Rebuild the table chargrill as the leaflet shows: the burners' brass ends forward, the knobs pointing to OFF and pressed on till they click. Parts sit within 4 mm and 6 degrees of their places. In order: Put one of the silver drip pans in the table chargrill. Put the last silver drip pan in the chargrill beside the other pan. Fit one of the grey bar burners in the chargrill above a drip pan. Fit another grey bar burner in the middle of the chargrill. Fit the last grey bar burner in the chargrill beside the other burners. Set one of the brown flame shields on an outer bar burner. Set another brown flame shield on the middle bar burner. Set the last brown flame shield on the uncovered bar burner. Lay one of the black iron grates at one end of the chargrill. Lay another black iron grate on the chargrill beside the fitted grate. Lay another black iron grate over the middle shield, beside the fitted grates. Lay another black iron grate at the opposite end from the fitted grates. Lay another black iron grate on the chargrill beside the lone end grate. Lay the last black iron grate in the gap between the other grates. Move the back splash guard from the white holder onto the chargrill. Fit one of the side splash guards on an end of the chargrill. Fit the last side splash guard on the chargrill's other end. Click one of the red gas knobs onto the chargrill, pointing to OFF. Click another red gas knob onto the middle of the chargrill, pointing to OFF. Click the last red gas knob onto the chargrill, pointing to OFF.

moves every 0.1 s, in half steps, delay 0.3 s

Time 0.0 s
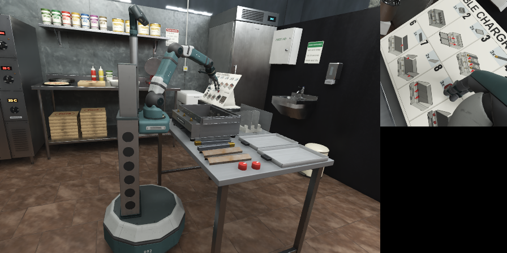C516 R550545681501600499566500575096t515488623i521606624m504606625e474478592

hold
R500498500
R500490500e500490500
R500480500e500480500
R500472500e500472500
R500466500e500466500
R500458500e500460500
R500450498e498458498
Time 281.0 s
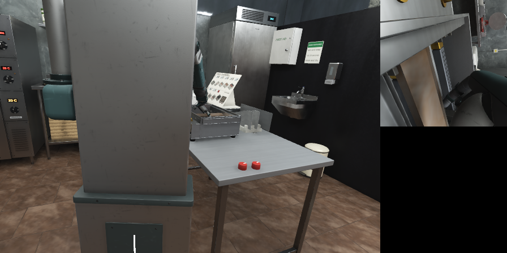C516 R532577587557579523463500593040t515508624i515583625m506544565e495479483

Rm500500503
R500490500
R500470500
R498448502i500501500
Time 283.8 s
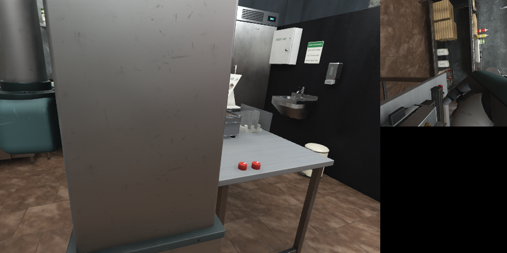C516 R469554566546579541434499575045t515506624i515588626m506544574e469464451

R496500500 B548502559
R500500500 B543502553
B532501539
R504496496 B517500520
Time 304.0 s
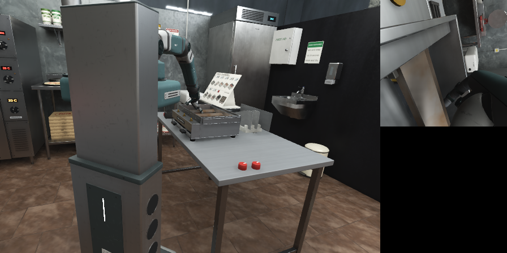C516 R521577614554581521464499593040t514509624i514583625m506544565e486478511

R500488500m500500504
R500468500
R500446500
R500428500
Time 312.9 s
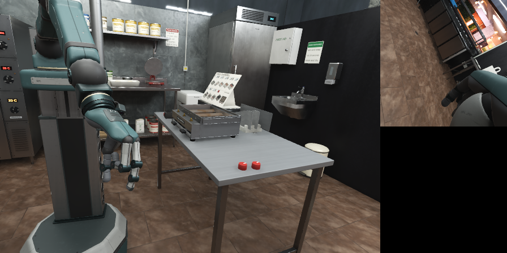C516 R465553336498595469580482442039t515510624i515583625m506544574e396457423

hold
hold
hold
hold
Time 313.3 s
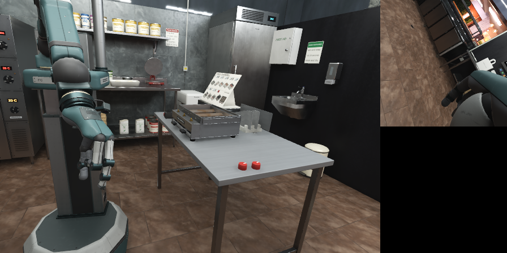C516 R455553337497595469577482438039t515510624i515583625m506544574e391457427

hold
hold
hold
hold
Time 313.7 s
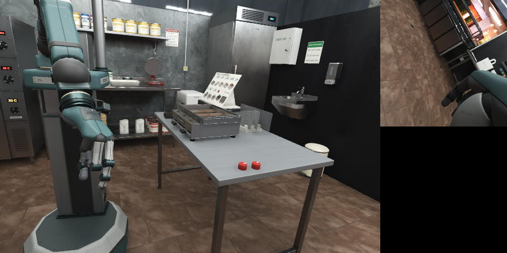C516 R455553336496595469577482438039t515510624i515583625m506544574e391457427

hold
B500500500
B499500500
B495500499
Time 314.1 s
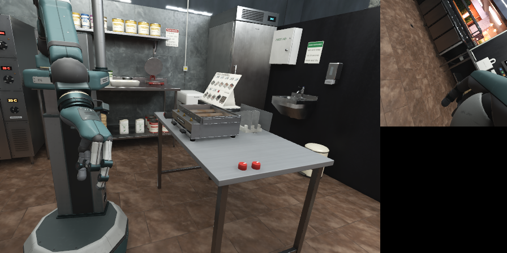C516 R454553336496595469576482438039t515510624i515583625m506544574e391457427

B490500498
B485500500
B481500501
B476500500
B471500499
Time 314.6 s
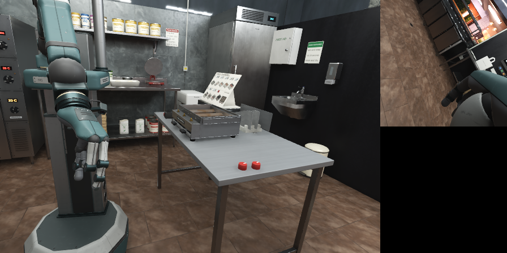C516 R452553336496595469576483437039t515510624i515583625m506544574e389457429

B467500499
B463499499
B458499498
B454499495
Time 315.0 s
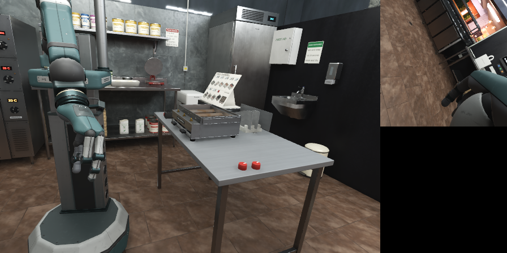C516 R447553344495595469574483435039t515510624i515583625m506544574e386457438

B450499492
B447499491
B443499489
B440500487
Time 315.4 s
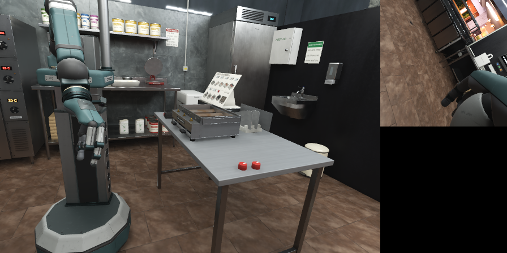C516 R441553360495595469573483434039t515510624i515583625m506544574e382457454

B437500485
B435500485
B433500485
B430500483
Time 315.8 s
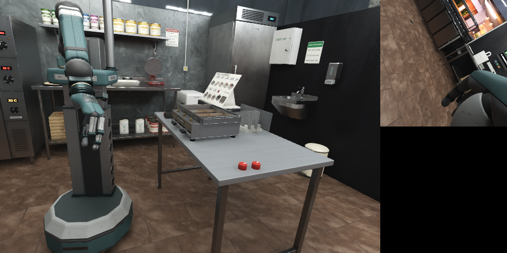C516 R433553381494595469571483432039t515510624i515583625m506544574e377457477

B429500483
B428501482
B426501481
B424501483
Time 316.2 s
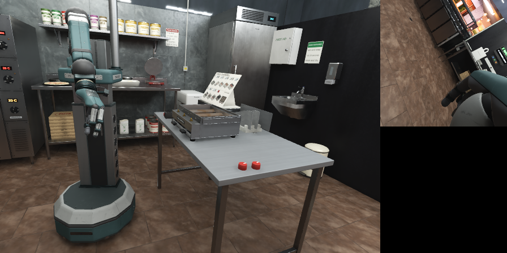C516 R423553406492595470568483429039t515510624i515583625m506544574e371457504

B425501484
B425501483
B425501483
B425501483
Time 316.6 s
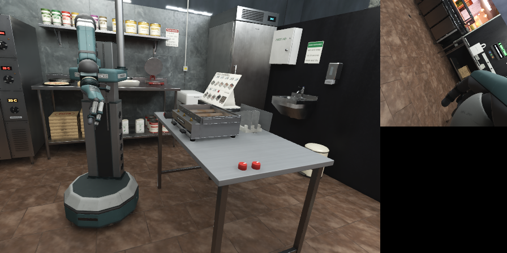C516 R412553434491595470564482425039t515510624i515583625m506544574e366457535

B425501483
B426501484
B429501484
B430501484
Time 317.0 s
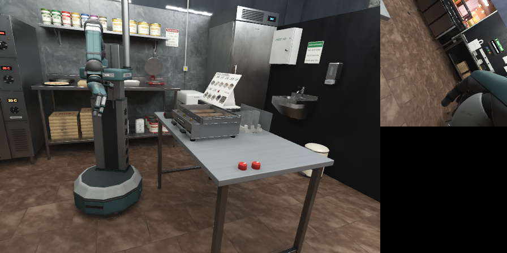C516 R403553462489595470560482422039t515510624i515583625m506544574e362457565

B433501485
B434501486
B436501486
B439501487
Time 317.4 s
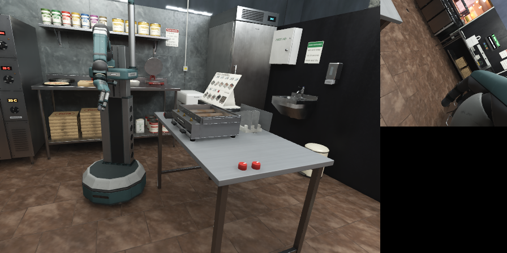C516 R396553490488595471556482419039t515510624i515583625m506544574e360457595

B443501488
B446501489
B450500489
B453500490
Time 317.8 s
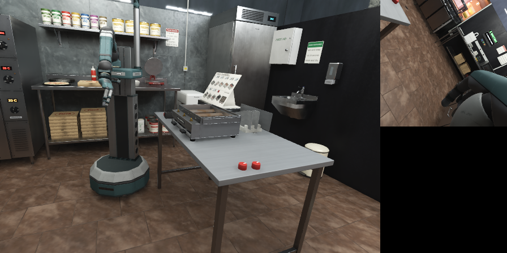C516 R391553515487595471553482417039t515510624i515583625m506544574e359457622

B457500490
B461500490
B466500492
B471500493
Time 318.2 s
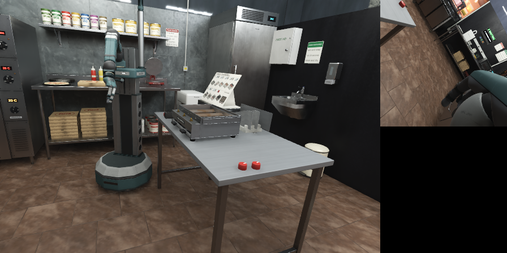C516 R388553536486595472550482415039t515510624i515583625m506544574e360457643

B475500494
B480500495
B484500496
B489500497
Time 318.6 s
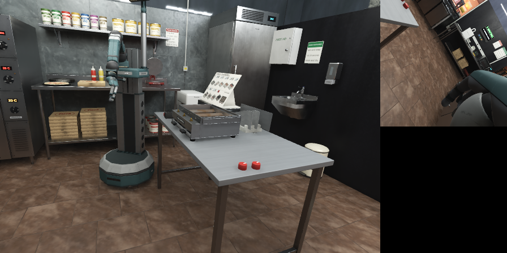C516 R386553550485595472548482414039t515510624i515583625m506544574e360457658

B494500499
hold
hold
hold
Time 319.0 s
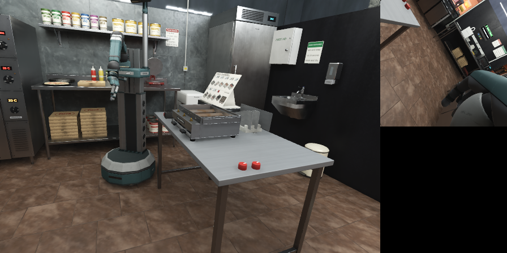C516 R385553556485595472547482414039t515510624i515583625m506544574e360457665

hold
R519502512500500496500
R540506522501500492500
R563508535503500488500
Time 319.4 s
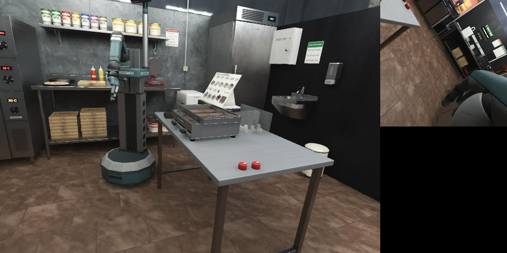C516 R385553556485595472547482414039t515510624i515583625m506544574e360457665

R576510544504502484500
R583512549506502483500
R589514550506500483500
R591514550506500483500
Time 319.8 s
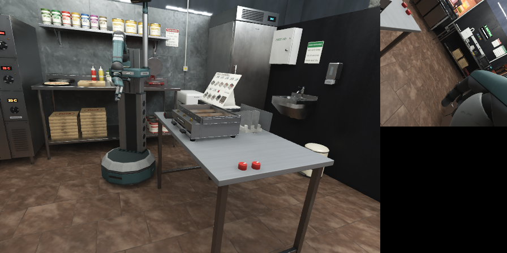C516 R393554561490596474546481413039t515510624i515583625m506544574e364456666

R591514552506500483500
R591514554508500483500
R588514558508500483500
R586512564508502483500
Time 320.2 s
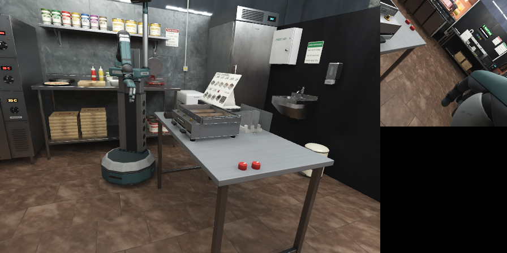C516 R412557572502597477543479412039t515510624i515583625m506544574e371454670

R581510569510502483500
R579510573510502483500
R574510575510502483500
R574512576510500483500
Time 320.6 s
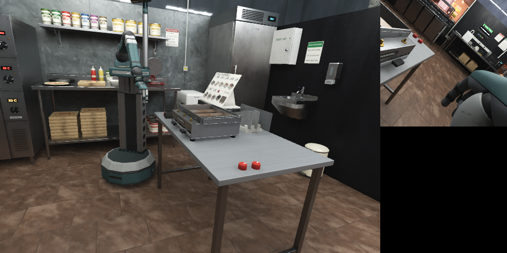C516 R431560584514597483539479411039t515510624i515583625m506544574e380454673

R574512578512500483500
R572510578512500483500
R570508578512500483500
R566508582514500485500
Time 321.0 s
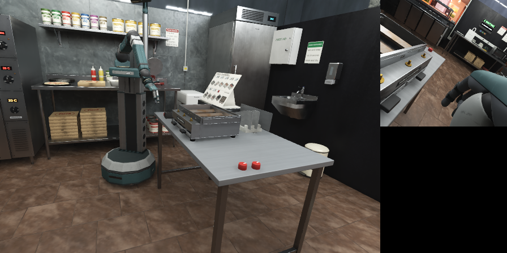C516 R447562600526596490536480409039t515510624i515583625m506544574e387452679

R561508587514500485500
R556508593514502483500
R552506594516502484500
R550506596516502486500
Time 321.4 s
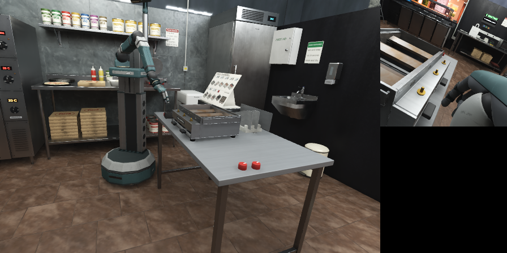C516 R462564618537593498533485407039t515510624i515583625m506544574e394451685

R550508594516500486500
R557510589515500488500
R566514576515500488500
R579522535511500491500
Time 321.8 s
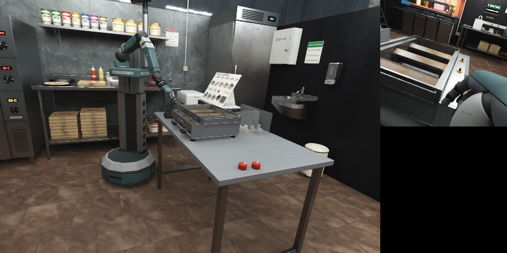C516 R474566638548587508531492405039t515510624i515583625m506544574e401450692

R585530491507500495500
R578538468
R560540464
R535538474
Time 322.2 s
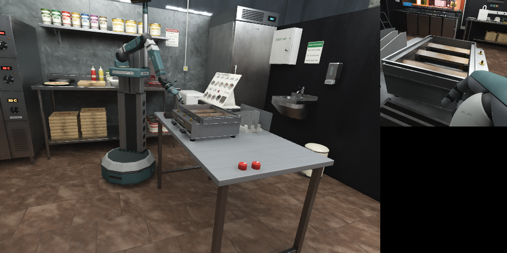C516 R488569652555582517530499405039t515510624i515583625m506544574e408454698

R511534487
R501522494
hold
hold
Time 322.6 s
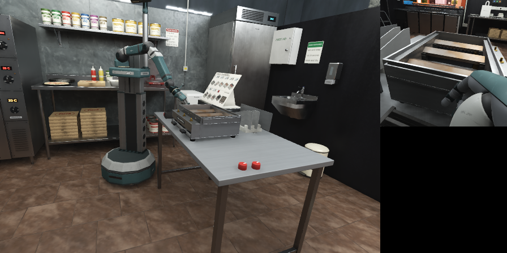C516 R501577646556581518530500405039t515510624i515583625m506544574e413470696

hold
hold
hold
R498518500
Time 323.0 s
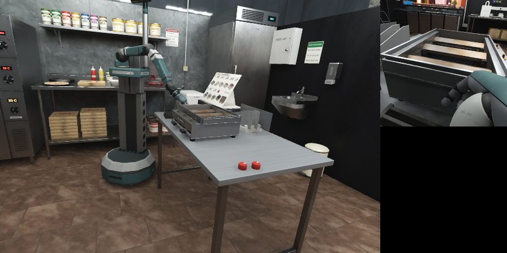C516 R502580646556581518530500405039t515510624i515583625m506544574e413473696

R496536500
R498548500
R498550500
R498542500
R498530498
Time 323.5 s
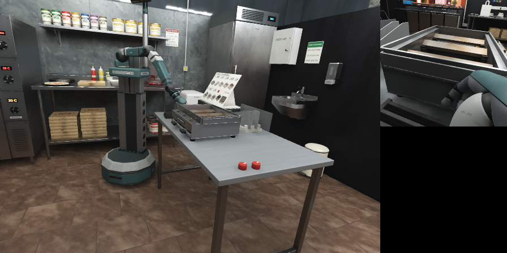C516 R501585646556581518530500405039t515510624i515583625m506544574e413476695

R498516498
hold
hold
Rt500505500i500494500
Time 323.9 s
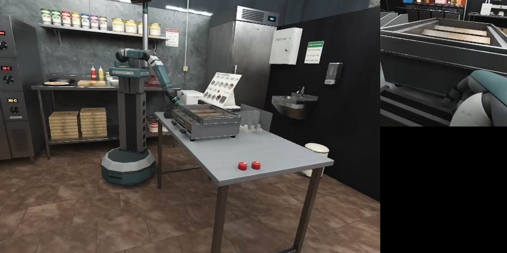C516 R501593645556581518530500405039t515510624i515583625m506544574e414485695

hold
hold
Rt500504500i500495500
hold
Rt500504500i500501500
